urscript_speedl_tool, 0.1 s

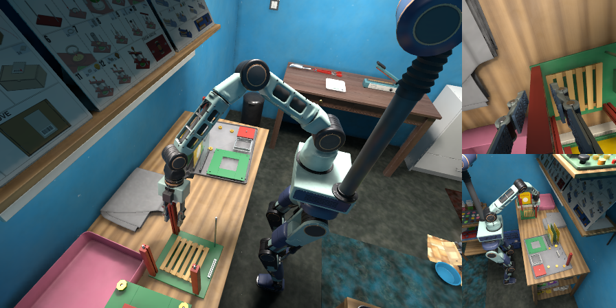R -162 806 487, -7 98 -18, 94 1 -33, 43. Base. Camera 928, 5 68 73, 100 -7 0

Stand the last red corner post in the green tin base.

speedl(in_tool([0.048, -0.001, -0.070, -0.02, 0.09, 0.00]), a=5)
rq_move(176)
set_base([0.000, 0.000, 0.00])
